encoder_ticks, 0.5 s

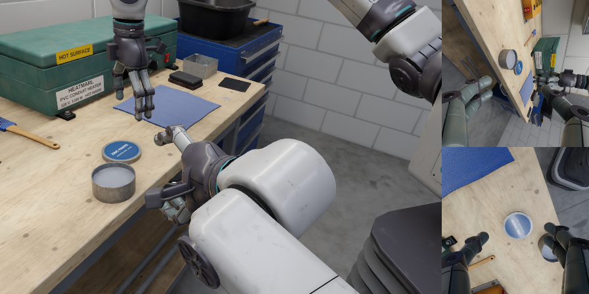R joints -31 132 11 74 -46 70 63, 585 -497 1027, -1 0 -100, -37 93 1, 88, tips 0 -52 148, 12 53 148, -12 53 148. L joints 81 21 -75 87 -91 40 -20, 568 -187 1060, 24 -82 -51, 9 -51 86, 78, tips 0 50 146, 12 -45 147, -12 -45 147. Torso joints 246. Camera 663 202 1366, -34 -77 -53, -94 33 13
1690,3556,2168,2887,1521,2849,2763,88,0,-52,148,12,53,148,-12,53,148,2972,2286,1191,3038,1009,2499,1823,78,0,50,146,12,-45,147,-12,-45,147,246

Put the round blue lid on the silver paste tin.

1562,3576,2211,2818,1546,2796,2653,109,0,-63,146,12,62,147,-12,62,147,2717,2220,1284,2967,1122,2252,1505,68,0,43,146,12,-41,147,-12,-41,147,246
